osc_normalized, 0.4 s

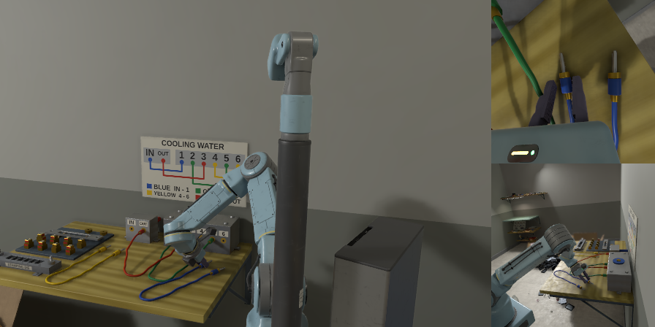R 490 -245 18, -3 -64 -77, -100 6 -1, 26. Base. Camera -357 754 636, 55 -81 -20, -82 -57 2

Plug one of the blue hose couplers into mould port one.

[-0.002, 0.000, -0.002, 0.000, 0.000, 0.000, 0.99, 0.000, 0.000, 0.000]
